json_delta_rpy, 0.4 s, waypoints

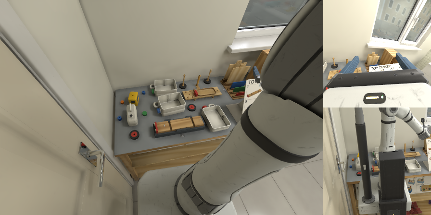R 397 -358 1196, 91 -39 -12, -33 -87 36, 110. Base. Head -8 51. Camera -1 139 1517, 63 -9 -78, -14 -99 0

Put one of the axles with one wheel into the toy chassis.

{"arm": {"position": {"x": 19.2, "y": 0.6, "z": -11.4}, "rotation": {"roll": 3.3, "pitch": 1.5, "yaw": 3.0}, "grip": 0.88}}
